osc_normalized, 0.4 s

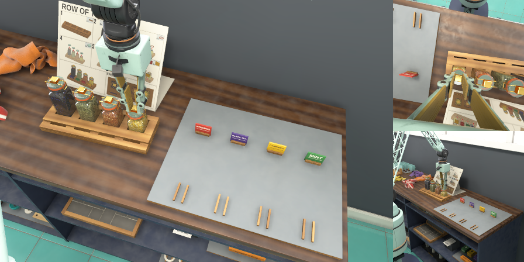R 627 -4 954, 0 0 -100, -5 100 0, 22. Base. Camera 50 -351 1656, 60 15 -78, 29 -96 4

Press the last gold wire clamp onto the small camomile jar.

[0.001, -0.004, 0.105, 0.000, 0.000, 0.000, 0.85, 0.000, 0.000, 0.000]
